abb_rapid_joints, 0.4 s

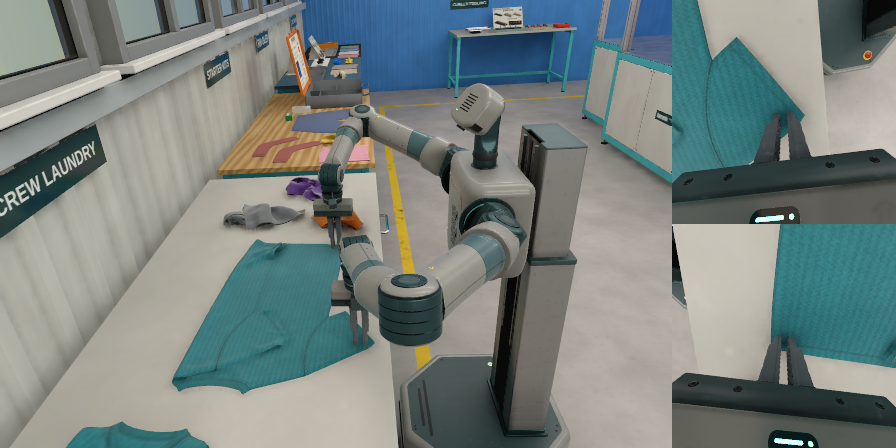R joints 109 46 -114 126 95 -74 -9, 487 -217 815, 0 0 -100, 100 -7 0, 10. L joints 112 60 -116 141 92 -77 -13, 399 278 817, 0 0 -100, -100 3 0, 12. Torso joints 557. Base. Camera 361 1222 1632, 7 -89 -46, -100 -5 -6
T_ROB_R: MoveAbsJ [109.2,45.7,-114.2,125.9,94.9,-74.2,-9.4], vmax, fine, tool0;
T_ROB_R: g_MoveTo 10.4;
T_ROB_L: MoveAbsJ [112.4,59.5,-116.4,141.2,91.5,-76.9,-12.8], vmax, fine, tool0;
T_ROB_L: g_MoveTo 11.8;
Set_torso [556.8];
Set_base [0.0,0.0,0.0];

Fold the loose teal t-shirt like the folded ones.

T_ROB_R: MoveAbsJ [108.7,45.5,-114.2,124.8,94.6,-73.8,-10.2], vmax, fine, tool0;
T_ROB_R: g_MoveTo 4.7;
T_ROB_L: MoveAbsJ [111.8,59.2,-116.4,140.0,91.2,-76.6,-13.6], vmax, fine, tool0;
T_ROB_L: g_MoveTo 2.9;
